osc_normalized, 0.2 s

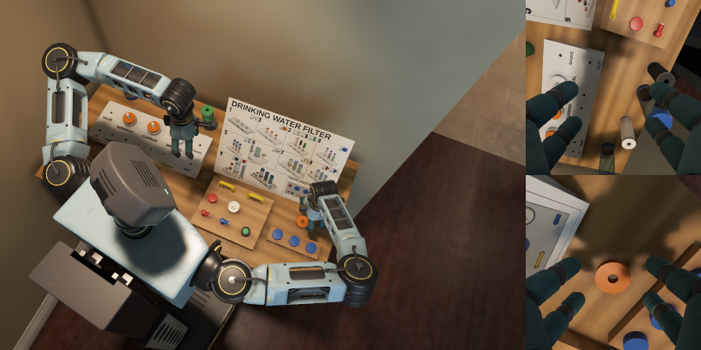R 442 -306 54, 0 0 -100, -72 -70 0, 54, tips 19 -35 131, 19 35 131, -19 35 131, -19 -35 131. L 341 99 310, 0 0 -100, -90 -43 0, 60, tips 19 38 131, 19 -38 131, -19 -38 131, -19 38 131. Base. Camera -59 -314 1322, 39 16 -91, 52 -85 8

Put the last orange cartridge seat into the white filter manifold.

[0.004, 0.006, -0.092, 0.000, 0.000, 0.000, 0.04, 0.000, 0.000, 0.000, 0.000, 0.000, 0.000, 0.000, 0.000, 0.000, 0.000, 0.000, 0.000, 0.000, 0.000, 0.000, 0.000, 0.000, 0.000, -0.07, 0.000, 0.000, 0.000, 0.000, 0.000, 0.000, 0.000, 0.000, 0.000, 0.000, 0.000, 0.000, 0.000, 0.000, 0.000]
